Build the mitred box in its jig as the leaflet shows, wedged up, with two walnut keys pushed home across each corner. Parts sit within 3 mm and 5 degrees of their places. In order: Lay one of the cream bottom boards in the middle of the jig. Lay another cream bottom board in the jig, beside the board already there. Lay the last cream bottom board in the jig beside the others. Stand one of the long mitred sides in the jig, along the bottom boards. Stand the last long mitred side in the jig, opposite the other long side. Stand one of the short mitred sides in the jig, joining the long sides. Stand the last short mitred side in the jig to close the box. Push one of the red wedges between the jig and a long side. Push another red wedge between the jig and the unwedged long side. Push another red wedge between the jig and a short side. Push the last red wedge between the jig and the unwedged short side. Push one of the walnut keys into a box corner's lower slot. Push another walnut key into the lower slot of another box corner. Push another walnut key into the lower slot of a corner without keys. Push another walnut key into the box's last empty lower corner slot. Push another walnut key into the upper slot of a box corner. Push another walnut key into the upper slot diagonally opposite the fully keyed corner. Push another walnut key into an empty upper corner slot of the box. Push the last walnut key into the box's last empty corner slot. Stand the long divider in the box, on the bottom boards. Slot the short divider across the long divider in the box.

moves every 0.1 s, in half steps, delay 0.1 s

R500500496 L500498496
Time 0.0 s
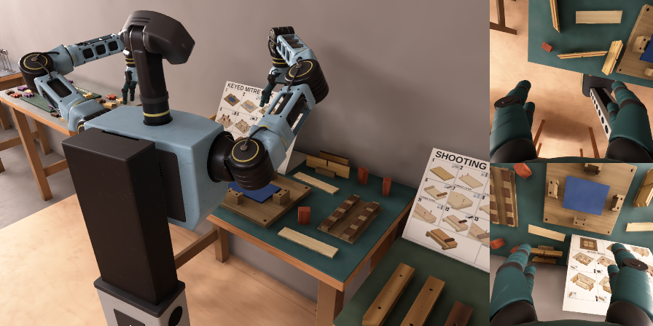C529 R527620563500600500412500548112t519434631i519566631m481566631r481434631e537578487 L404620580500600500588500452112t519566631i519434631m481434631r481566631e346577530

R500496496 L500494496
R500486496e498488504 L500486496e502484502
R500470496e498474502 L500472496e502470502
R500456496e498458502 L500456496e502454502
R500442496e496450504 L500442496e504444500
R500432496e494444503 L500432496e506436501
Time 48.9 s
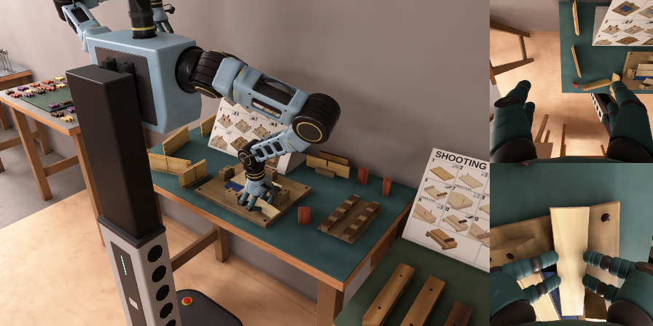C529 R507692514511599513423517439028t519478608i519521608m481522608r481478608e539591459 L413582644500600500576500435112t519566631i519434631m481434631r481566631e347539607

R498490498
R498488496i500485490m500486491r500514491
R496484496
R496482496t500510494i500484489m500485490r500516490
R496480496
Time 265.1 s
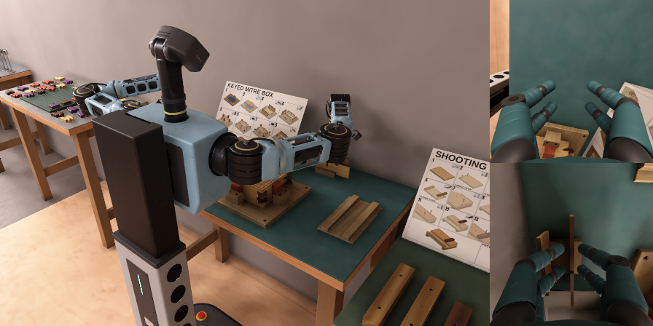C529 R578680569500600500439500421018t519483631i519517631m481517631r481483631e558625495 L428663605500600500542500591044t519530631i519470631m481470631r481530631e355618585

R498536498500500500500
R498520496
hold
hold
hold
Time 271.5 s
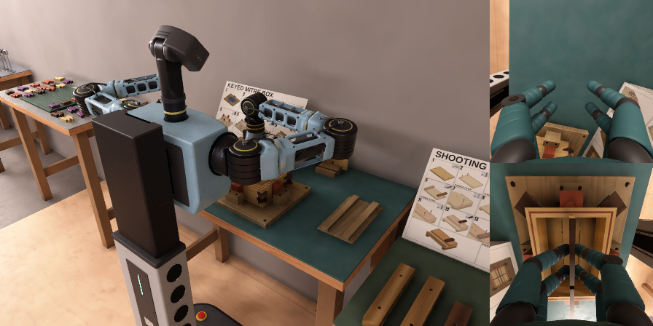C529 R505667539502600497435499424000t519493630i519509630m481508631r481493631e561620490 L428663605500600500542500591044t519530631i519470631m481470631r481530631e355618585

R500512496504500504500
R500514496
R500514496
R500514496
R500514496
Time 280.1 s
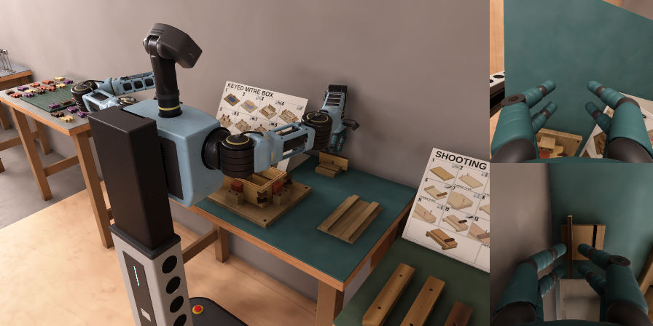C529 R580675583502600501439502421015t519485631i519517631m481517631r481483631e549623512 L423663614500600500542500591044t519530631i519470631m481470631r481530631e350618595

R506560501t500494501
R506564503t500494500
R506554503
hold
R506520503t500493500
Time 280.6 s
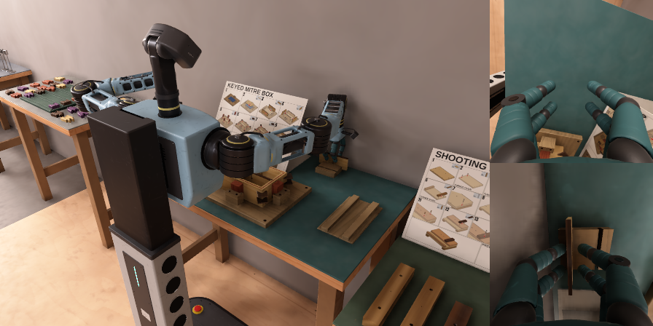C529 R580684583502600502439503421015t519485631i519517631m481517631r481483631e548627513 L422663613500600500542500591044t519530631i519470631m481470631r481530631e350618595

hold
Rt500492501
R506510503
Rt500491501
Rt500500501i500496500m500495500r500504500
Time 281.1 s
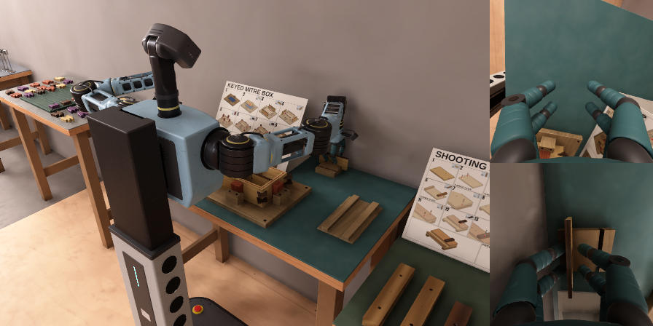C529 R580685583503600503438504421016t519484631i519517631m481517631r481483631e549628512 L422663613500600500542500591044t519530631i519470631m481470631r481530631e350618594

Rt500503500
Rt500504500m500495500r500504500
Rt500504500i500496500m500495500r500504500
Rt500503501i500496501m500495500r500504501
Rt500503501m500495500r500504501
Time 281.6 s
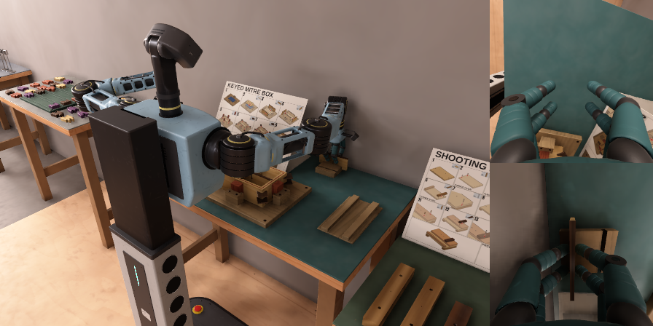C529 R580686584502600502439503421005t519491631i519512631m481511631r481489631e548628513 L423663614500600500542500591044t519530631i519470631m481470631r481530631e350618595

Rt500498500i500501500m500500499r500505500
Rt500500499i500498499m500498499
Rt500509496i500485494m500486494r500512494
Rt500516492i500474486m500474486r500522487
R498498498t500521488i500468480m500468479r500529480
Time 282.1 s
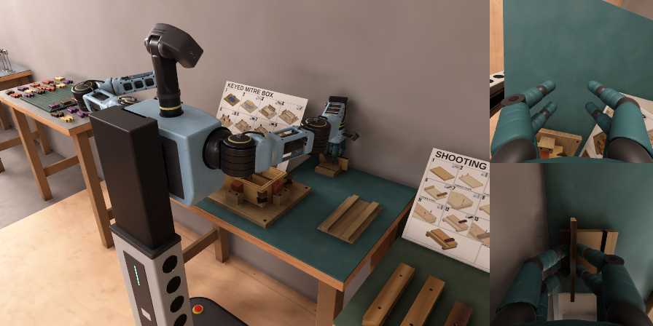C529 R581686584501600501439501421001t519493631i519511631m481510631r481493631e547628514 L423663614500600500542500591044t519530631i519470631m481470631r481530631e350618594

R498488498t500520489m500469481
R498474496t500519489r500528481
R498452496
R493436493500496500500
R462434481500480500500
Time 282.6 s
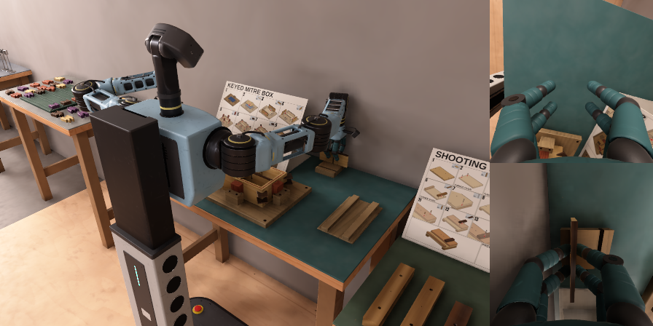C529 R580682584500600500439501421000t519494630i519510631m481509631r481493631e548626514 L423663614500600500542500591044t519530631i519470631m481470631r481530631e350617594

R425444461500460500500
R393452440500442500500
R370452426500430500500
R354450419500422500500
R349450419500418500500e522482432
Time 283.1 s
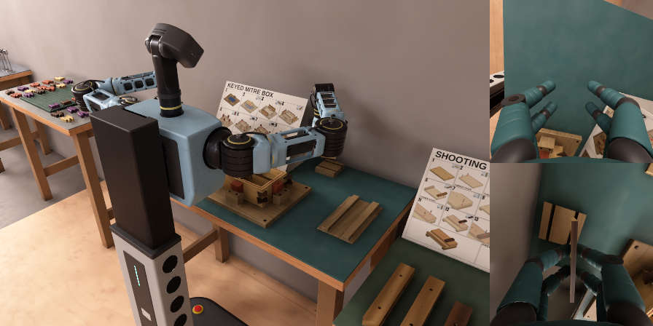C529 R563670575502600502468502405000t519494630i519510631m481509631r481493631e556622500 L423663614500600500542500591044t519530631i519470631m481470631r481530631e350617594

R345450418498416500500
R345450418498416500500
R347450416496416500500
R347450416496416500500
R347460418496416500500
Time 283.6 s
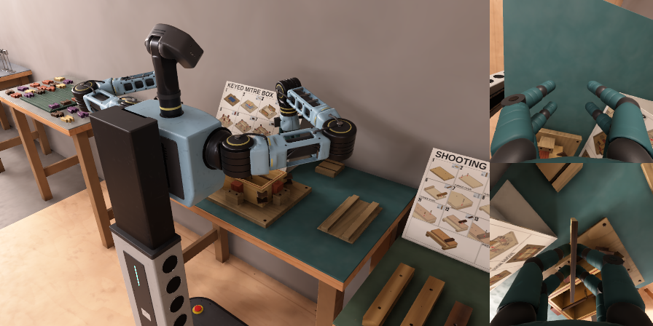C529 R528658557504600504532502405000t519494630i519510631m481509631r481493631e559618488 L423663614500600500542500591044t519530631i519470631m481470631r481530631e350618594

R345480418496416498500
R358506425498424498500
R387536438500440496500
R423546457502458496500
R458534474502476498500
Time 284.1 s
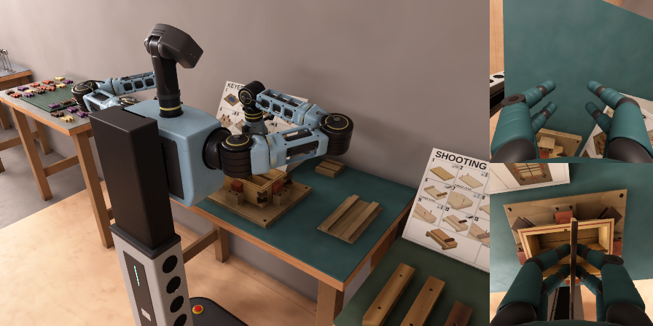C529 R503659545505600505571500430000t519494630i519510631m481509631r481493631e558617492 L423663614500600500542500591044t519530631i519470631m481470631r481530631e350618594

hold
hold
R498502496
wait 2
R500504498498498500500
R498508500498496498500
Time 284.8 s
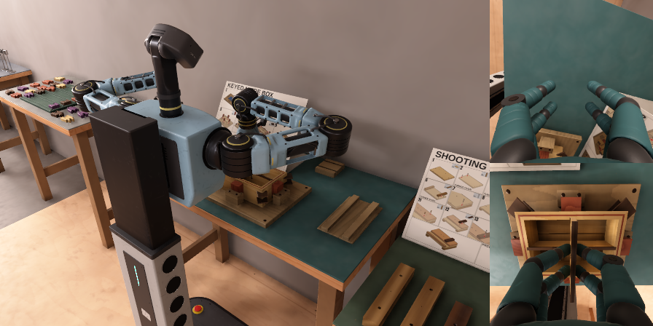C529 R500662543505600506576500435000t519494630i519510631m481509631r481493631e558619494 L423663614500600500542500591044t519530631i519470631m481470631r481530631e350618594

R498510502498494496500
R498508500e497496508
R500506500e500496502
R500508498
R500510496
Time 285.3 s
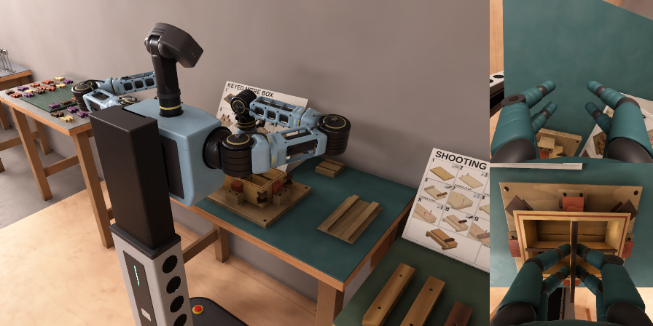C529 R499664543507600505578498437000t519494630i519510631m481509631r481493631e557619496 L423663614500600500542500591044t519530631i519470631m481470631r481530631e350617594

R500510496
R498508496
hold
R497502494
R495500492
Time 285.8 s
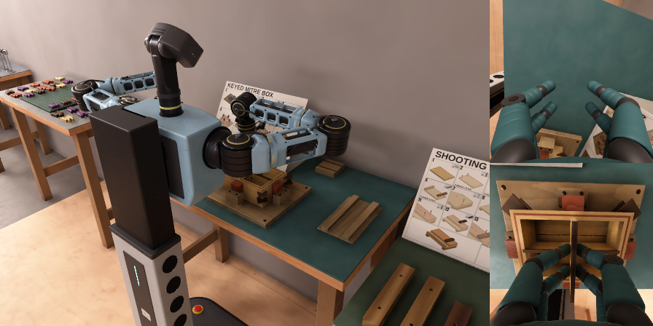C529 R499666543507600505578498437000t519494630i519510631m481509631r481493631e557620496 L423663614500600500542500591044t519530631i519470631m481470631r481530631e350617594

R495500492
R500500496t500518490m500469480
R500500498
hold
hold
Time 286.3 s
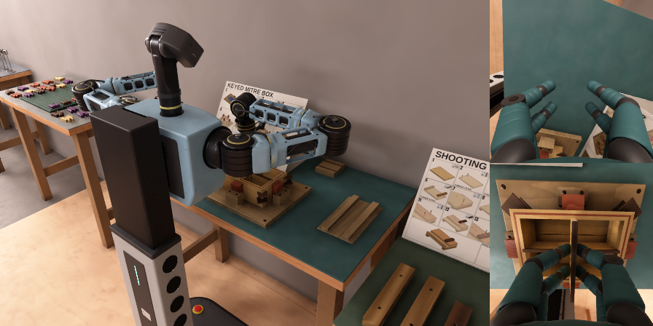C529 R499666543507600506578498437000t519494630i519510631m481509631r481493631e557620496 L423663614500600500542500591044t519530631i519470631m481470631r481530631e350617594

hold
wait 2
R500500498498500502500
R502502498494500505500
R502506500491500507500
R504506500491500507500
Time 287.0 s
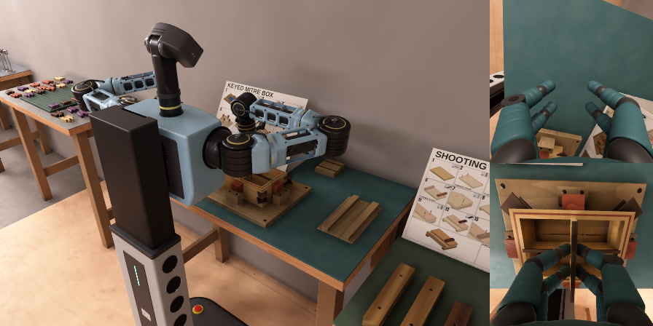C529 R499666543506600504578498437000t519494630i519510631m481509631r481493631e557620496 L423663614500600500542500591044t519530631i519470631m481470631r481530631e350617594

R502508500494500505500
R502510498494500505500
R500514498
R500514498
R500514498
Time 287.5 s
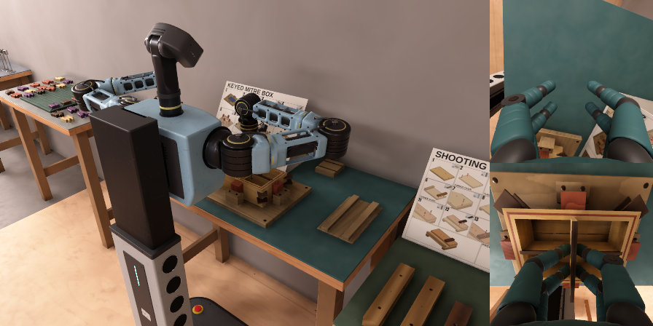C529 R500668543502600499578498437000t519494630i519510631m481509631r481493631e557622495 L423663614500600500542500591044t519530631i519470631m481470631r481530631e350617594

R500514498
R500514498
R500514498
R500514498
R500514498
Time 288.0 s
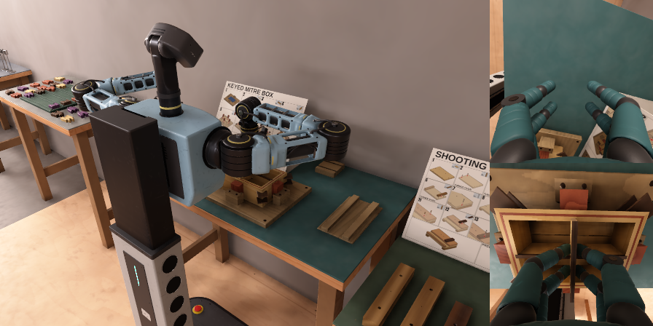C529 R500671543501600498578498437000t519494630i519510631m481509631r481493631e557623495 L423663614500600500542500591044t519530631i519470631m481470631r481530631e350617594

R500514498
R500514498
R500514496
R498516496
R498516496
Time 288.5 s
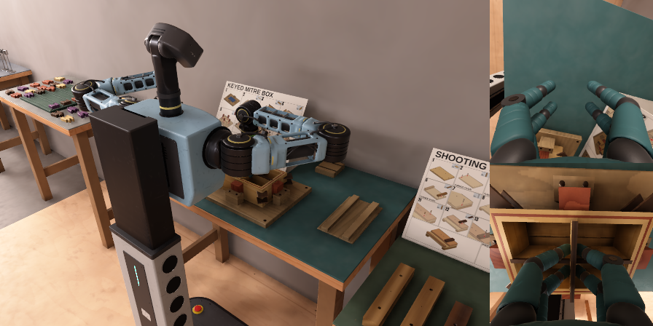C529 R500674544501600498578498437000t519494630i519510631m481509631r481493631e557625495 L423663614500600500542500591044t519530631i519470631m481470631r481530631e350617594

R500514498
R500514498
R500514498
R500514498t500517491i500468480
R500512498
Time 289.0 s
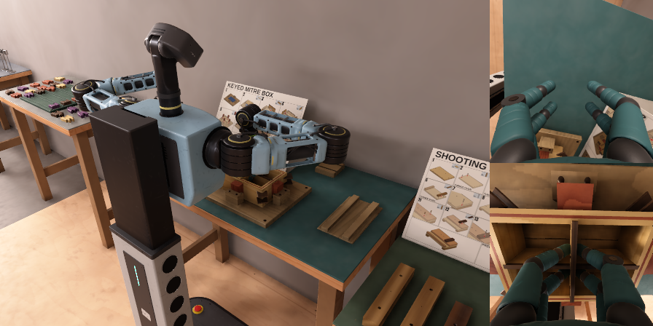C529 R500678543501600498578498437000t519494630i519510631m481509631r481493631e557627495 L423663614500600500542500591044t519530631i519470631m481470631r481530631e350617594

R500512498
R498510498
hold
R500500498
hold
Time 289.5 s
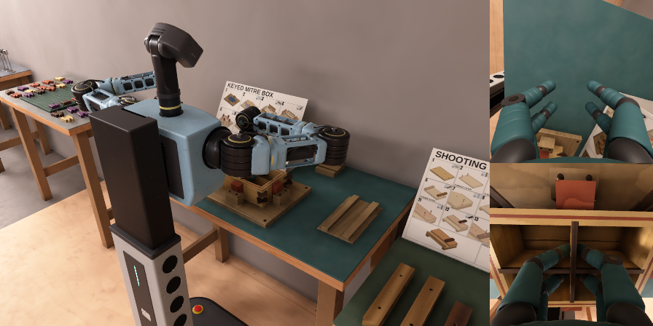C529 R500679543502600498578498437000t519494630i519510631m481509631r481493631e557627495 L423663614500600500542500591044t519530631i519470631m481470631r481530631e350617594

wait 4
Rt500509496i500483492m500483492r500516492
Rt500501500i500501500m500501500r500501500
Rt500498500i500502500m500502500r500498500
Rt500496500i500504500m500504500r500496500
Rt500491500i500507500m500507500r500491500
Rt500490500i500507499m500507499r500491499
Rt500494500i500503500m500504500r500494500
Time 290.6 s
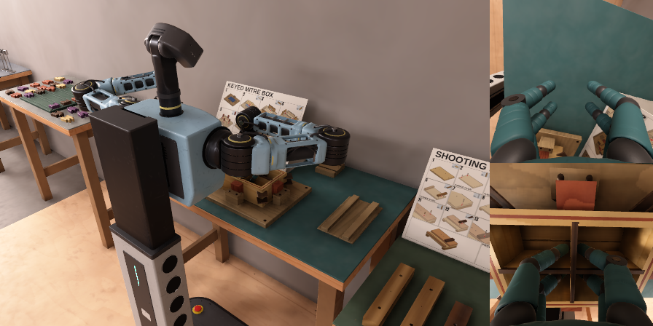C529 R500680544501600498578498437013t519487631i519516631m481515631r481487631e557627495 L423663614500600500542500591044t519530631i519470631m481470631r481530631e350617594

Rm500501500r500498500
R498494498i500499500
R500486498i500499500
R500460498
R500422496
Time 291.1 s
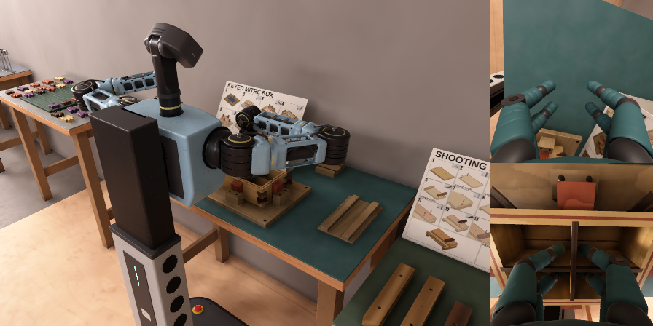C529 R500678544501600498578498437018t519483631i519518631m481517631r481483631e557627495 L423663614500600500542500591044t519530631i519470631m481470631r481530631e350617594

R500388496
R500368496
R498384498e495434508
R498426498e496448504
Re498474502
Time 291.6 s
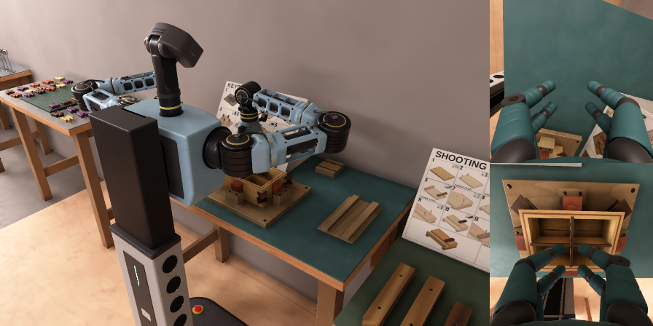C529 R500657544501600499578498437018t519483631i519517631m481517631r481483631e557617496 L423663614500600500542500591044t519530631i519470631m481470631r481530631e350617594

hold
R500496496
hold
hold
hold
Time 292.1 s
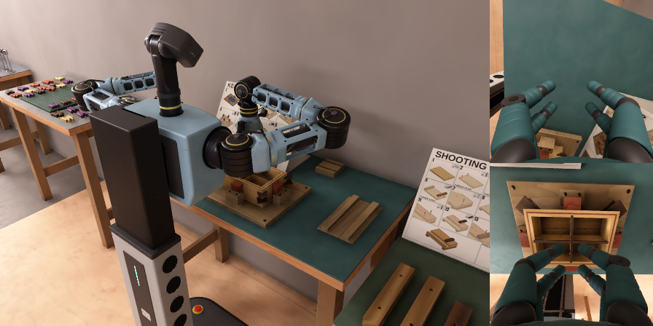C529 R500654543501600498578498437018t519483631i519517631m481517631r481483631e557614496 L423663614500600500542500591044t519530631i519470631m481470631r481530631e350617594

R500500498
hold
hold
hold
hold
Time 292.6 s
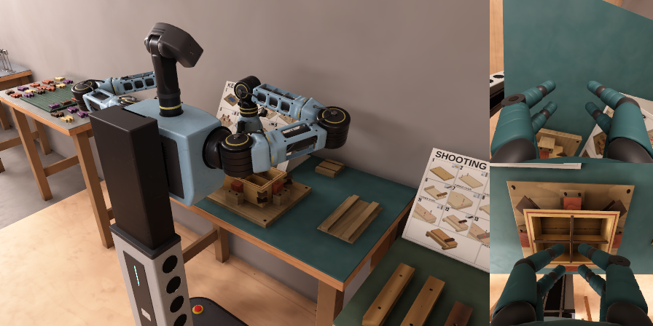C529 R500654544501600498578498437018t519483631i519517631m481517631r481483631e557614496 L423663614500600500542500591044t519530631i519470631m481470631r481530631e350617594

done
